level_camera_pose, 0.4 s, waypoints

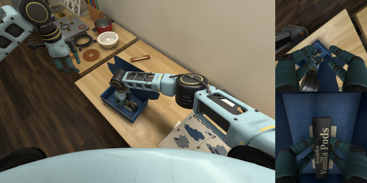R -85 662 310, -2 100 -3, 60 3 80, 28, tips 18 -20 130, 19 24 131, -19 24 131, -19 -20 130. L -273 378 337, 0 100 0, -15 0 99, 32, tips 18 24 131, 19 -24 131, -19 -23 132, -19 24 132. Base. Head 0 60. Camera 694, 0 87 49, 100 0 0
R479665327498600497560503580028t500500500i500500500m500500500r500500500 L432595334500600500485500599032t500500500i500500500m500500500r500500500 B500500500 E500500

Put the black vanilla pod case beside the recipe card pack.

R479666328498600497560503580046t500487500i500512500m500512500r500487501
